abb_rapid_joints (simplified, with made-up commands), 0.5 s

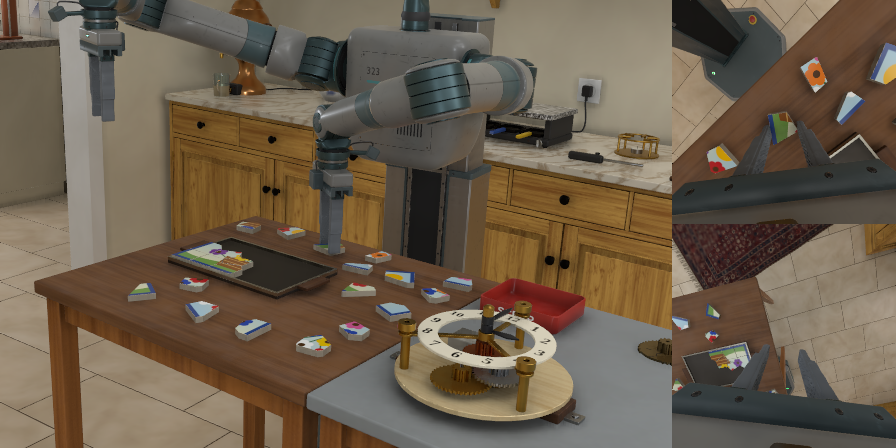R joints 117 53 -102 88 -74 100 62, 618 -401 283, 0 0 -100, -46 -89 0, 53. L joints 97 9 -109 130 -97 72 -98, 363 -14 22, 0 0 -100, 63 77 0, 48. Torso joints 657. Base. Camera 1874 923 607, -82 -50 -29, -53 85 4
T_ROB_R: MoveAbsJ [117.2,53.0,-102.1,88.3,-74.2,100.2,62.2], v10, fine, tool0;
T_ROB_R: g_MoveTo 53.4;
T_ROB_L: MoveAbsJ [96.6,9.1,-109.3,130.3,-97.0,72.0,-98.0], v10, fine, tool0;
T_ROB_L: g_MoveTo 48.1;
Set_torso [656.9];
Set_base [0.0,0.0,0.0];

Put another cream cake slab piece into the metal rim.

T_ROB_R: MoveAbsJ [117.3,52.9,-102.0,88.2,-74.1,100.3,62.2], v10, fine, tool0;
T_ROB_L: MoveAbsJ [99.8,11.1,-106.6,125.8,-90.6,72.6,-88.3], v80, fine, tool0;
T_ROB_L: g_MoveTo 43.9;
Set_torso [655.8];
Set_base [-0.1,0.0,0.0];
